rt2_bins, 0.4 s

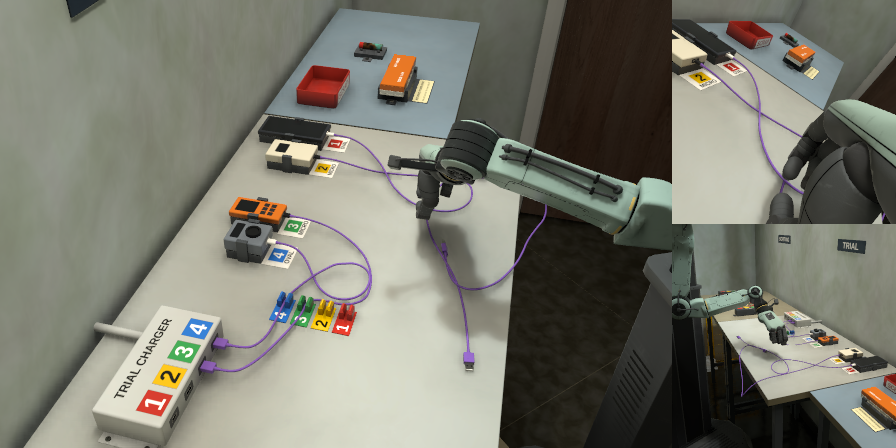R 372 229 905, 15 11 -98, 94 -32 11, 7, tips 22 38 129, 24 75 131, 8 52 90, -13 49 80. Base. Camera -536 576 1620, 77 -16 -62, -20 -98 1

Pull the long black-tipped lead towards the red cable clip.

0 60 112 130 130 130 143 240 128 128 128 128 128 128 128 128 128 128 128 128 128 128 128
